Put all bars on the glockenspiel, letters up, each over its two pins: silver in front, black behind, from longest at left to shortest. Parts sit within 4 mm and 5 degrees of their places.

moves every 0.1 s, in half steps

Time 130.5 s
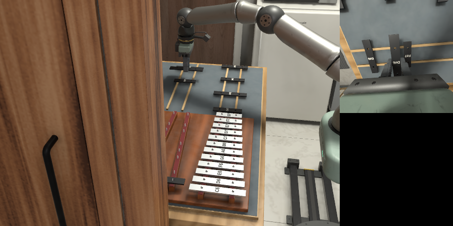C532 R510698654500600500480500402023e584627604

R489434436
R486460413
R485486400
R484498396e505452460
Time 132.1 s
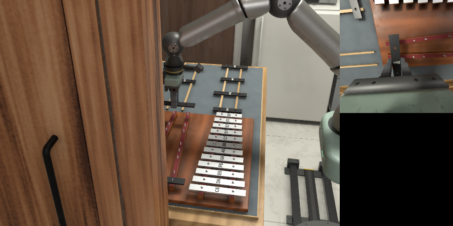C532 R497690563500600500480500402023e581598564

R484500394
R483500398
R482500396
R482500394
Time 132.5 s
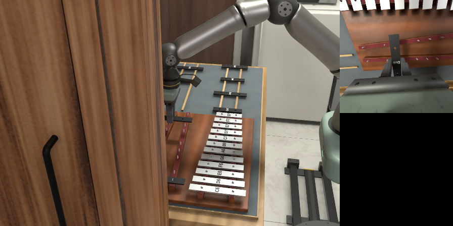C532 R494690543500600500480500402023e578600554

R484500394
R484500396
R484500396
R484500396
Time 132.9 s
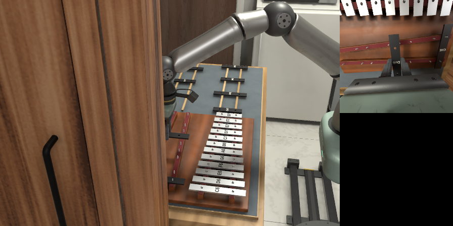C532 R490690516500600500480500402023e573605542

R484500396
R484506396
R485514400
R488524424
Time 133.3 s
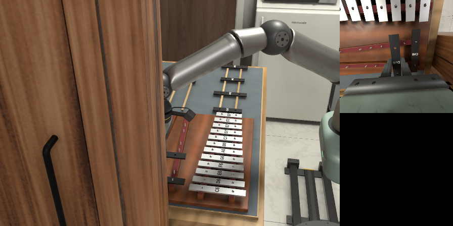C532 R487692496500600500480500402023e569614529

R493532449
R495526476
R498512491
R500504500
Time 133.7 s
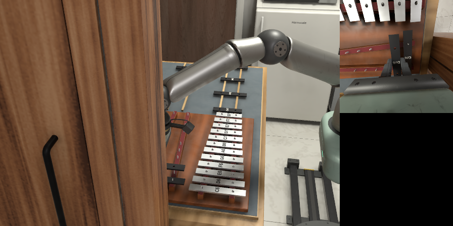C532 R486697489500600500480500402023e567619524

hold
R500500500
hold
R500500500
R500506500500502500500
R502514500
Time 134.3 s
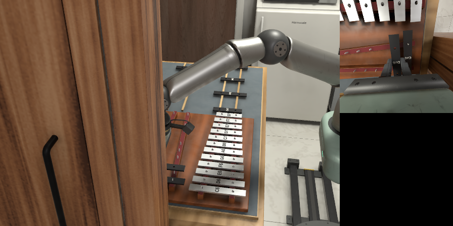C532 R486698489500600500480500402023e567619524

R502518500
R500518500
R498516500
R500510500
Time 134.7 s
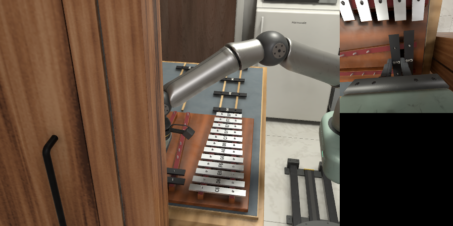C532 R486702489500600500479500402023e566620524

R500504500
hold
hold
hold
R500500500500500500503
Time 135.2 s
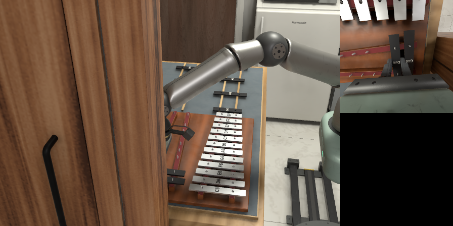C532 R486702489500600500479500402023e566620524

hold
R500494500
R500486500
R505470505
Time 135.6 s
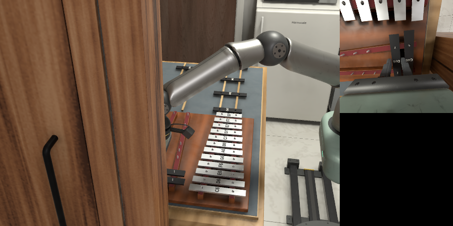C532 R486700489500600500479500402026e566620524

R511450517
R520448539
R534464567e531436554
R545482584500500498505
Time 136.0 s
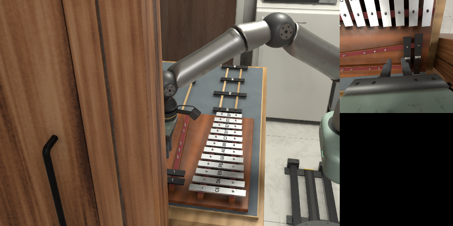C532 R492691500500600500479500402026e571609531

R550492591
R550498591
R549500593
R550500591500500500500
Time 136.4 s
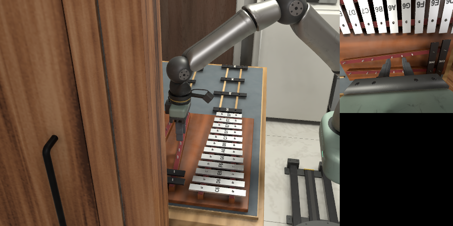C532 R503690521500600500479500402031e581596543

R550500591
R550500591
R549500593
R550498591
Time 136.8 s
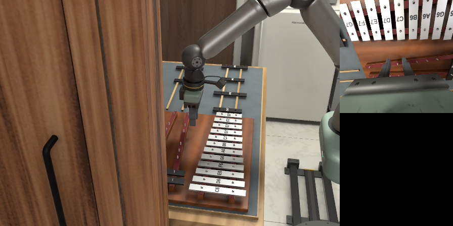C532 R514690541500600500479500402031e591588552

R550498591
R550500591
R549500593
R550500591
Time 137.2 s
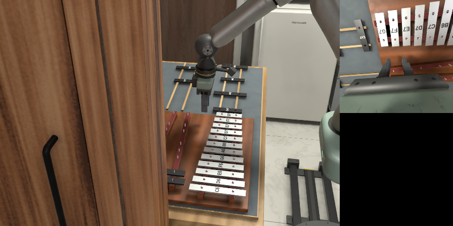C532 R525690562500600500479500402031e600583560

R550500591
R549500593
R549500593e532490534
R548500590
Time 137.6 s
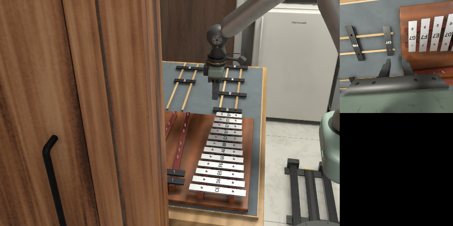C532 R535690580500600500479500402031e608580566

R550500591
R550500591
R550500591
R546514588
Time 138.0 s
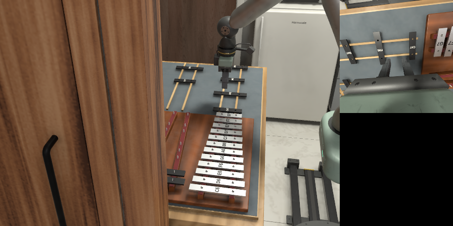C532 R547691603500600500479500402031e613579572

R544534581
R533548563
R519552535
R507542514
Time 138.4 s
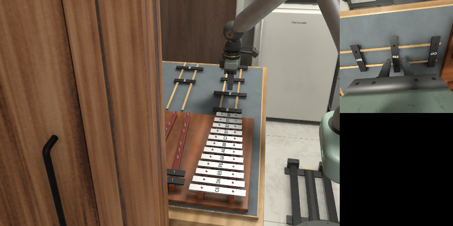C532 R553701614500600500479500402031e612582580

R503524505500500500500
R502510500
hold
hold
hold
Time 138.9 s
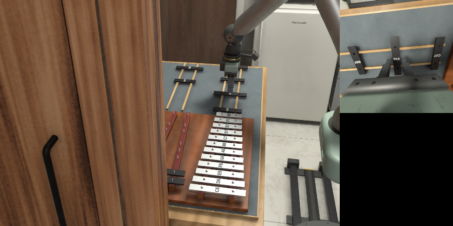C532 R553703615500600500479500402031e611583582

R498510500
R498520500500498500500
R500524500
R502524500
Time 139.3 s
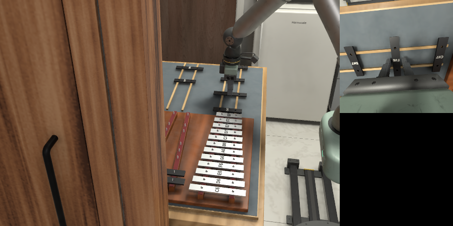C532 R553707615500600500480500402031e610585583

R500518500
R500508500
R500502500
R500502500500500500497
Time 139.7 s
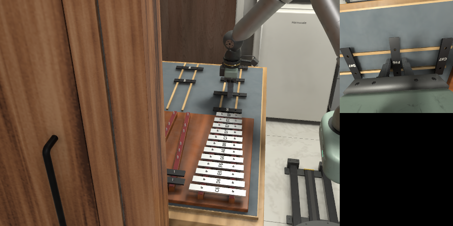C532 R553709615500600500480500402031e609586584

hold
R500500500500500500497
hold
R500500500500500500497
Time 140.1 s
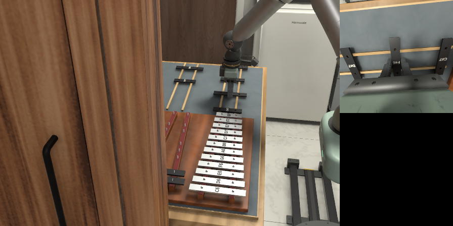C532 R553709615500600500480500402025e608586584

hold
R500500500500500500497
hold
R500498500
R500488500
R500474500
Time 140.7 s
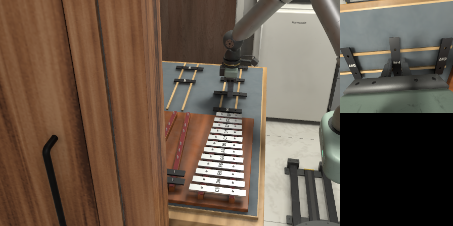C532 R553708615500600500480500402023e609586584

R498450498
R494432490
R481428465
R464438439
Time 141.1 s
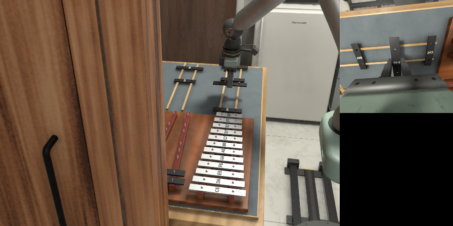C532 R552697613500600500480500402023e614580577

R452464420
R446488410
R442500408
R443500406
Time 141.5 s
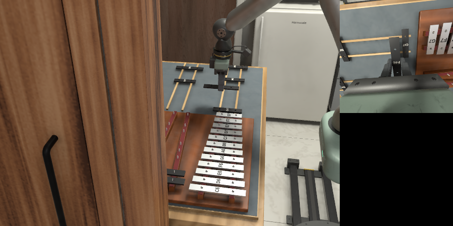C532 R540690592500600500480500402023e610579570

R445500406e469510481
R444500408
R444500408
R443500404
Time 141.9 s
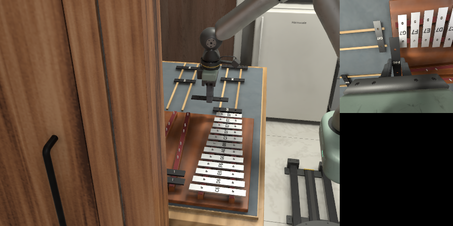C532 R527690571500600500480500402023e602582564

R443500406
R444502408
R444500408
R445500406
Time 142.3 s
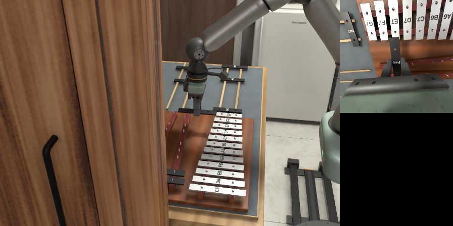C532 R516690552500600500480500402023e593587557

R445500406
R445500406
R443500406
R442502408
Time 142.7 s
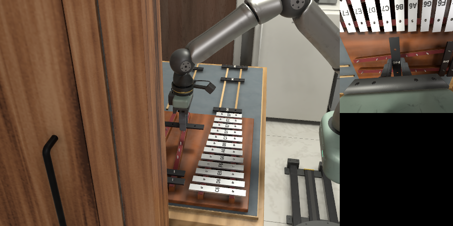C532 R504690531500600500480500402023e582594548

R444506408
R447512413
R458524431
R471532453
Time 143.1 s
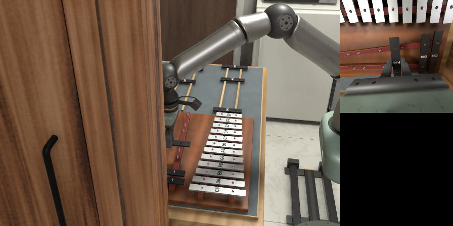C532 R491693510501600500480500402023e572606537

R485526476
R495514493
R500504500
hold
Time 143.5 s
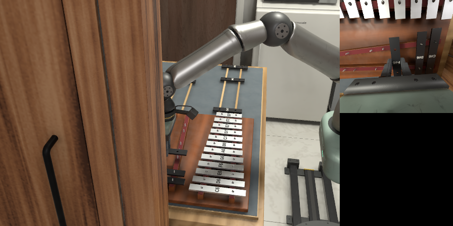C532 R489697507500600500480500402023e570610535

hold
R500508498500502500500
R500516498
R500520498
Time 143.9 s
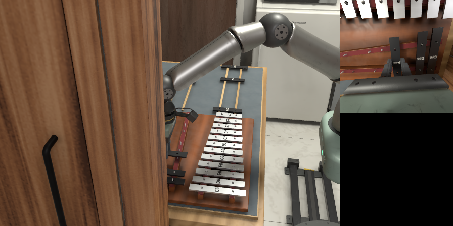C532 R489699506500600500479500402023e570610535

R500518500
R500514500
R500510500
hold
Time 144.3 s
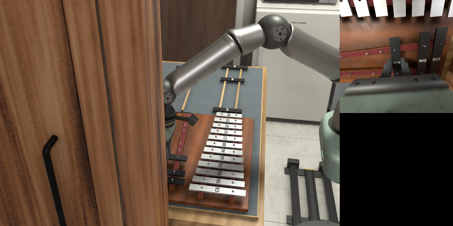C532 R489702506500600500479500402023e569612535

R500502500
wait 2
R500502500500500500503
hold
R500494500
